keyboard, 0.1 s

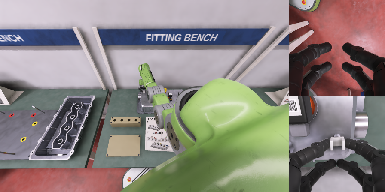R -3 723 653, 0 100 0, -100 0 -2, 17, tips 19 -15 147, 18 18 146, -18 7 144, -18 -9 144. L -460 647 -283, 0 100 0, -46 0 -89, 16, tips 18 16 147, 18 -16 147, -18 -16 147, -18 17 147. Base. Head -38 52. Camera 814, 0 78 62, 100 0 0

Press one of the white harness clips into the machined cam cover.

R> x15 index 0 -1 0 middle 0 -1 -1 ring 0 1 0
